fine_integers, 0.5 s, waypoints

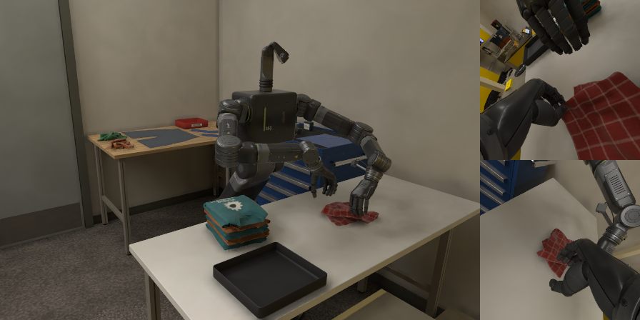R 406 -33 928, 0 0 -100, 3 100 0, 44, tips 15 17 124, 21 76 125, 4 77 125, -13 77 122, -28 78 110. L 520 68 862, 0 0 -100, -7 100 0, 0, tips 18 -46 121, 22 -59 126, 4 -55 125, -13 -52 122, -28 -53 109. Base. Camera 1322 -1121 1482, -77 57 -29, 59 81 2
40584,-3271,92759,-492,-31394,-16,4415,1471,1728,12405,2102,7633,12546,370,7653,12544,-1258,7708,12194,-2772,7823,10953,51977,6822,86247,-1116,31384,26,0,1812,-4613,12100,2240,-5900,12587,400,-5528,12463,-1293,-5170,12183,-2794,-5323,10936,0,0,0

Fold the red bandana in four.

40869,-3205,92553,-628,-31379,-18,4452,1483,1704,12406,2098,7641,12544,374,7683,12540,-1255,7724,12196,-2768,7791,10949,51716,7472,87161,-1660,31374,44,0,1815,-6070,11416,2049,-4325,11978,439,-4977,12186,-1294,-5163,12184,-2787,-5319,10937,-2,-7,2
